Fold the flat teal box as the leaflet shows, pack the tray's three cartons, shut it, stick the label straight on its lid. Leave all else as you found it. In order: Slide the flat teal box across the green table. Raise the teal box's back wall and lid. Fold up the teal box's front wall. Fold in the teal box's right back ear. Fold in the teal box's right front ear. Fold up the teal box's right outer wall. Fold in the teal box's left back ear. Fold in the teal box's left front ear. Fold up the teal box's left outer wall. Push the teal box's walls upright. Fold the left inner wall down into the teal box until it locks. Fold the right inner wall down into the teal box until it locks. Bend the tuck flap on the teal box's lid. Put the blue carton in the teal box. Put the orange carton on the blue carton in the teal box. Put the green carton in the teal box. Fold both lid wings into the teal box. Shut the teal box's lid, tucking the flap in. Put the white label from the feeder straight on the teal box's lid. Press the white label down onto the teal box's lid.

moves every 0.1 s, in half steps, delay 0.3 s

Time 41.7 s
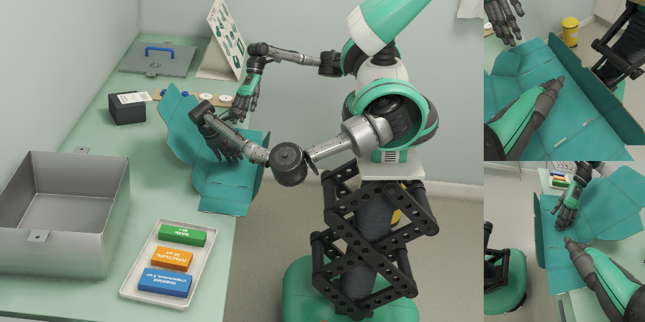C532 R533726698534594491436516425028t556604574i526640601m504653602r482645597l460623585e605694755 L509739619528585455470464412029t556396574i526356597m504347602r483355597l460377585e545696564

R536516523492498507500l500499501e560496501
R536516523492500505500e561542485
R534516525492500505500
R546526521492500507500 Lr494511510
R569540509491502509500 Lr494510510
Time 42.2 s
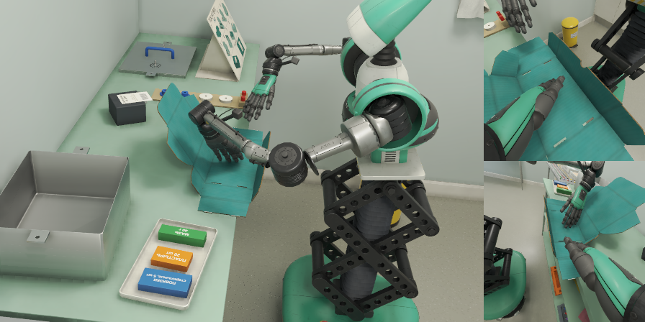C532 R544730705527595484435505424028t556604574i526641601m504653602r482645597l460623585e624688759 L509739619528585456469464412029t556396574i526356597m505347602r483355597l460377585e545696564

R584552492488502507500
R586556471490502507500 L504518494484500497500r494511510
R569550453492502505500 Lm499501500r494510509
R541536437494500502500
R506516441500494502500 Lr494511510
